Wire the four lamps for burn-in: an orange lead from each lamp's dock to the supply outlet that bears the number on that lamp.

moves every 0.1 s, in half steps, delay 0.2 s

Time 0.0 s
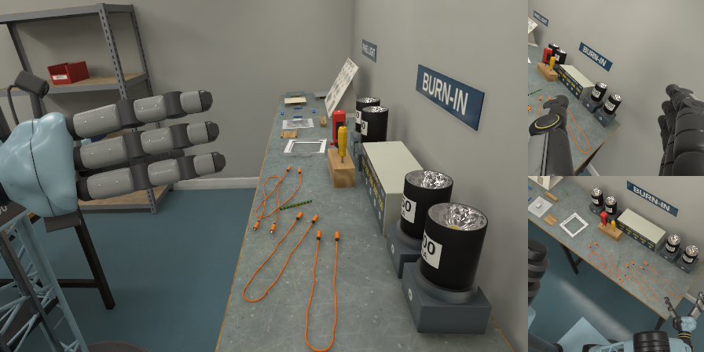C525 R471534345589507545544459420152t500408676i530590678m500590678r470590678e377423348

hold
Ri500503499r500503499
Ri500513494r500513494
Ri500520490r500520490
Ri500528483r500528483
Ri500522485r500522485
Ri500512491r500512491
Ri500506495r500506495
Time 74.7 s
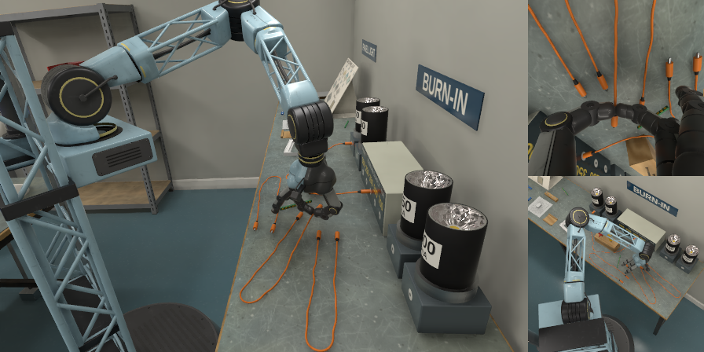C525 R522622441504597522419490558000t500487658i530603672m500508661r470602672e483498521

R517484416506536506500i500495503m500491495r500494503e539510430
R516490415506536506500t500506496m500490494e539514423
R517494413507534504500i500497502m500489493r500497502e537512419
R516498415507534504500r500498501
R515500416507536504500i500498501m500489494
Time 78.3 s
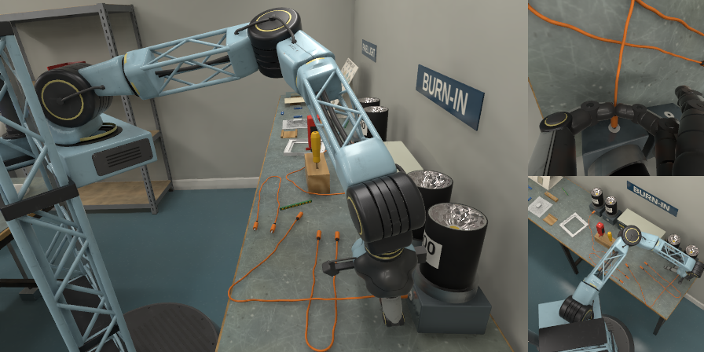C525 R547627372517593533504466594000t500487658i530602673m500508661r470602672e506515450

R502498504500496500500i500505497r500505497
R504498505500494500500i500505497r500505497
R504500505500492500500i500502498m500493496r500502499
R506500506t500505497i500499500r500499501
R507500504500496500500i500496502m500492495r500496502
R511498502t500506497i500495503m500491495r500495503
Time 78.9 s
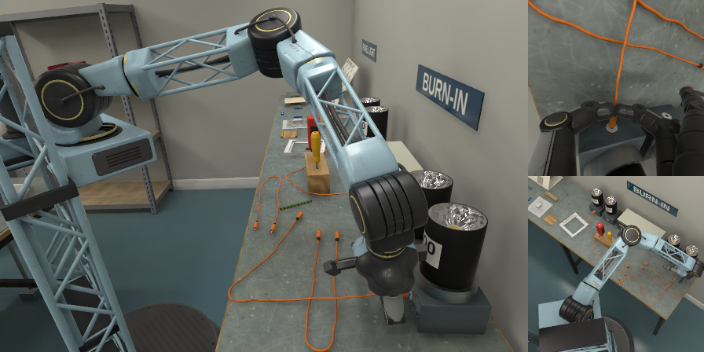C525 R547627373516593534500466594000t500487658i530608670m500508661r470608669e506515451

R512498501t500506496i500494503m500490494r500494503
R513500499t500507496i500494504m500489494r500494503
R516500498i500494503r500494503
R514500500i500495503r500495503
R512498501
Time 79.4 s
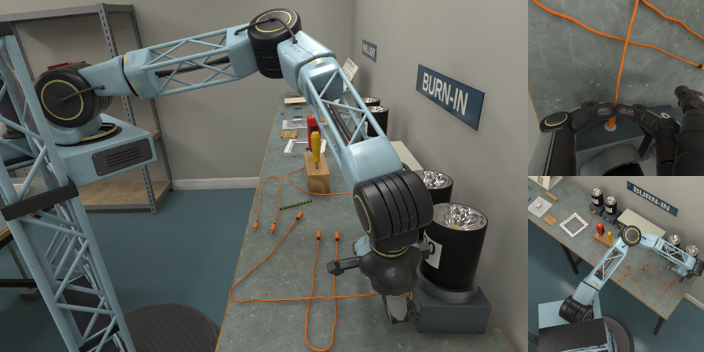C525 R548627373515593534498466594000t500487658i530601673m500508660r470601673e506515450

R512498501
Ri500498501r500498501
hold
hold
R506498502
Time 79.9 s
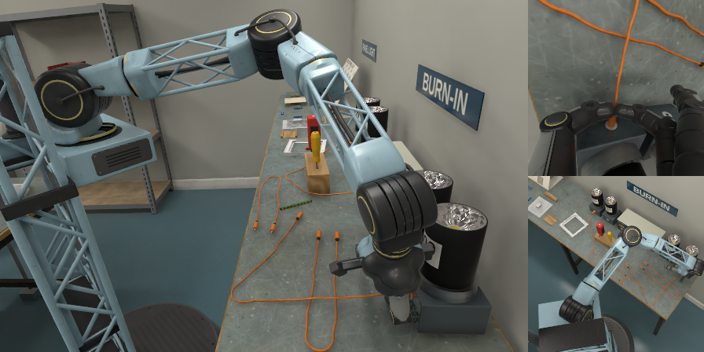C525 R549627373515593534499466594000t500487659i530595676m500508661r470596676e506516450

R502498501
R497500501e501508506
R494500501e501506506
Rr500499500
Rt500505497i500499500m500492496
Rt500506496m500492495
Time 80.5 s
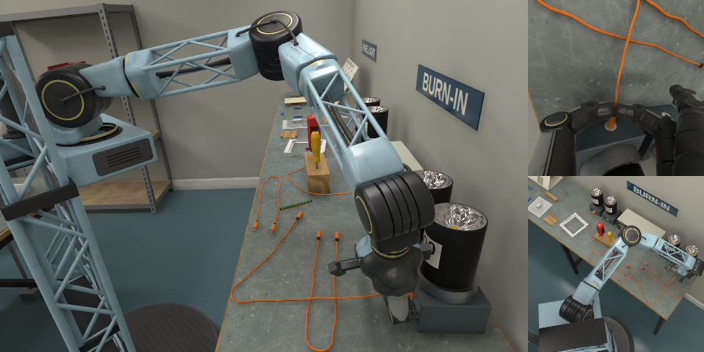C525 R548627374515593534498466594000t500487659i530595676m500507661r470595676e506516451

Rt500504498m500494497
Ri500503499m500495497r500503499
Rt500501498i500510495m500499498r500510495
Rt500496499i500517491m500506499r500517491
Rt500492500i500522486m500511499r500517490
Rt500492500i500519487m500511500r500516489
Rt500495500i500514489r500515488
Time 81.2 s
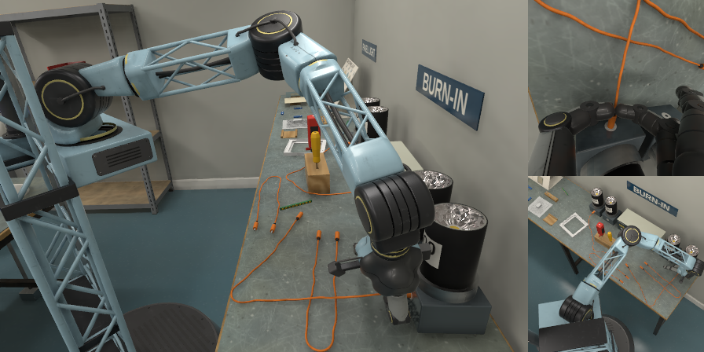C525 R548627373515593534498466594002t500485658i530607670m500510660r470607670e506516451

hold
Rm500501500
hold
Ri500501499
R498498499
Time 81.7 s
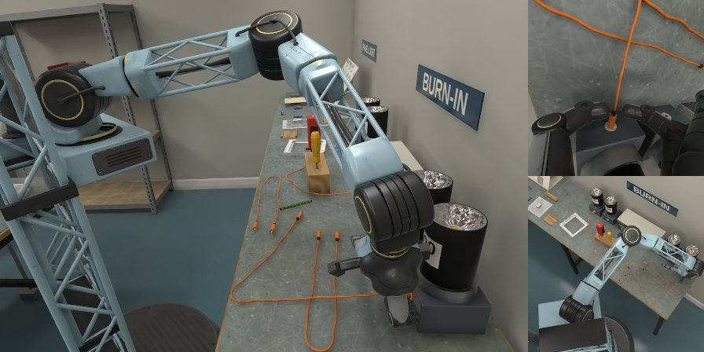C525 R548627373515593534498466594017t500479658i530624657m500519660r470624657e506516451

R496496499
R491492503
R484486513498496499500
R476478525497490501500
R467474543496482499500
R460474560494474498500
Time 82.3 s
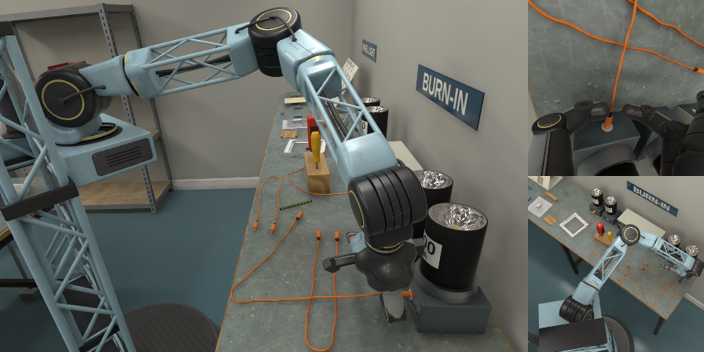C525 R546625375515593534496466594017t500479658i530625657m500519660r470624657e506515452

R459476576492470497500
R459476583492466497500
R457482587492464497500e480474595
R457488587492462497500e478480596
R458494589492462497500e474482593
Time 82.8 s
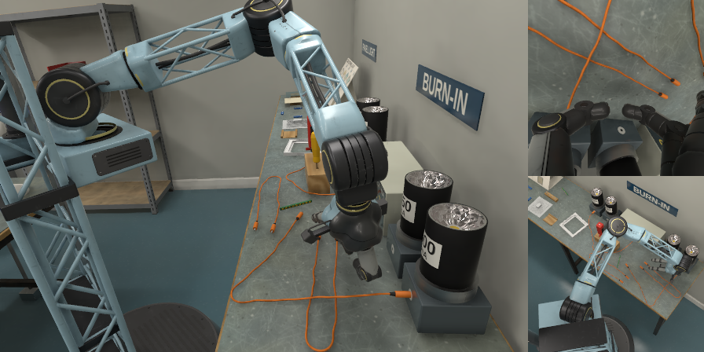C525 R535619393510595531470473592017t500479658i530625657m500519660r470624657e503505471

R458496589493464496500e470482593
R456500588493464496500e466482588
R457502587493462496500e463482586
R457506587493462496500e460484582
R457512587494464494500e458488582
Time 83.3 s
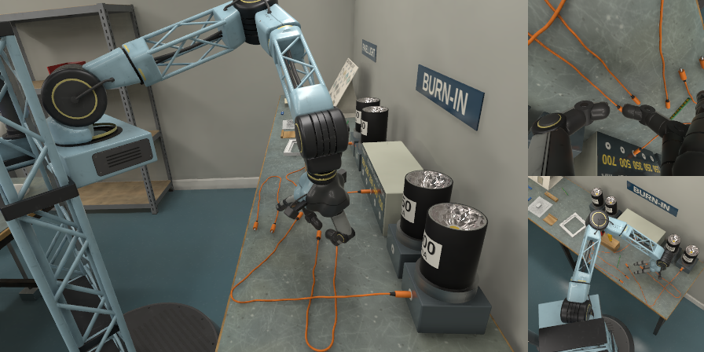C525 R523618417505596526440482578017t500479658i530625657m500519660r470624657e495500497

R457520587494464494500e458494575
R457526587497466493500e457498577
R464530579497470493500
R471534569498474496500
R480534552499480497500
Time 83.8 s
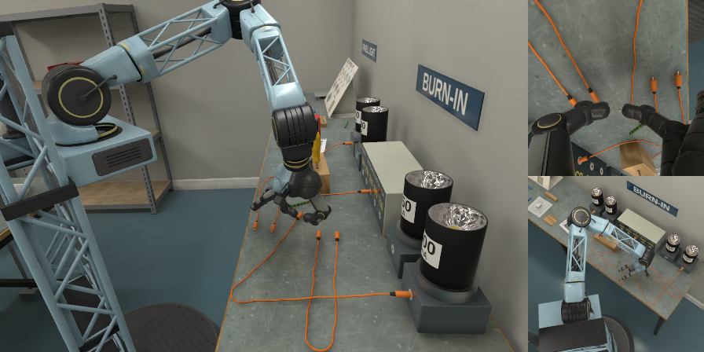C525 R511623440504597523416490554017t500479658i530625657m500519660r470624657e484497519

R489532536499488497500
R497522522
R499514512
R502506504
hold
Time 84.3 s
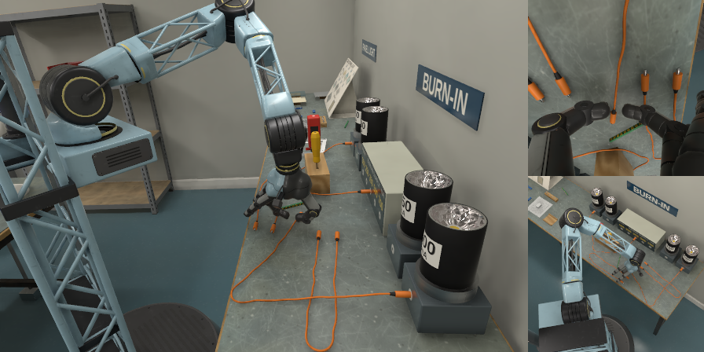C525 R508630451503598522410493543017t500479658i530625657m500519660r470624657e478500528

R500500500
hold
R500500500
R501500503
R501502506
R503504507500502500500
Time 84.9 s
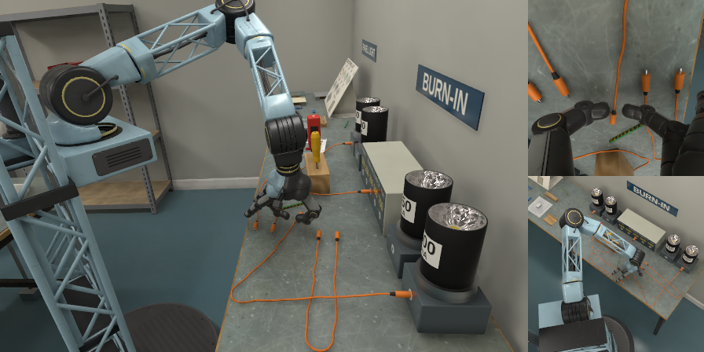C525 R508631451503598522410493543017t500479658i530625657m500519660r470624657e478500528

R504506508500504500500
R504506508500504500500
R502506508
R502504508500502500500
R502504508500504500500
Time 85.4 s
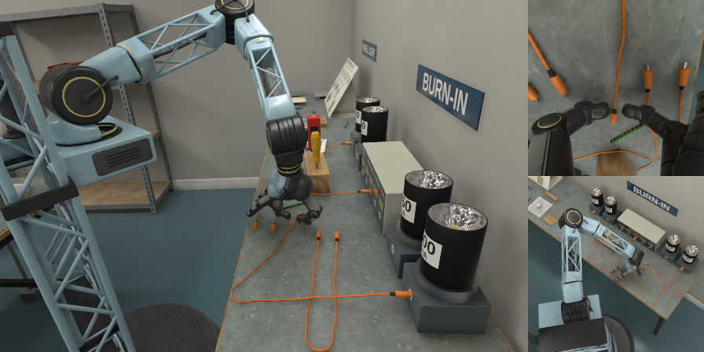C525 R509632453504598522411493545017t500479658i530625657m500519660r470624657e477500529

R503506507
R503508507500502500500
R504508505
R501508503
R500508500e500512507
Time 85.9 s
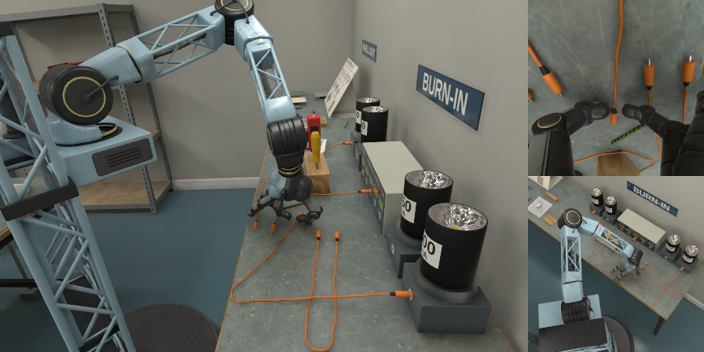C525 R509634455504598522412493547017t500479658i530625657m500519660r470624657e477501531

R500508500
R500506500
R500504500
R500500500
hold
